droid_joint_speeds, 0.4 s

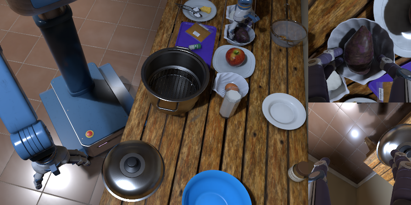R joints 117 0 66 0 -50 -90, 659 -225 182, 0 0 -100, 0 100 0, 126, tips 0 -75 146, 12 74 147, -12 74 147. L joints 112 67 60 151 37 -129, 396 711 48, 7 7 -100, 8 -99 -7, 72, tips 0 45 146, 12 -44 147, -12 -44 147. Torso joints 781. Camera 1016 -123 982, -45 27 -85, 52 86 -1

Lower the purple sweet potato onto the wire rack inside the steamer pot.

[-0.01, 0.00, -0.01, 0.00, 0.00, 0.00, 0.00, 0.000, 0.000, 0.000, 0.000, 0.000, 0.000, 0.000, 0.000, 0.000, -0.10, -0.04, -0.04, 0.17, -0.04, -0.10, 0.43, 0.000, 0.000, 0.000, 0.000, 0.000, 0.000, 0.000, 0.000, 0.000, 0.000]
